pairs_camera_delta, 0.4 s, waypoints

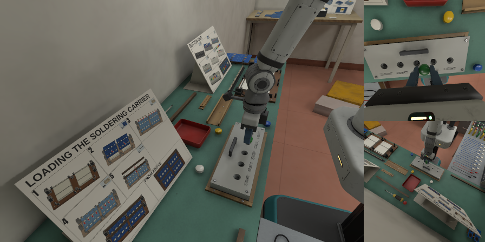R 232 55 685, 7 78 62, 43 -58 69, 28. Base. Camera 1370, -6 -79 -61

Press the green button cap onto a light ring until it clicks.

position x=-43 y=+55 z=-66 rotation rx=-0.4 ry=-0.1 rz=+0.2 grip=-10 | base forward=+0 left=+0 turn_left=+0.0
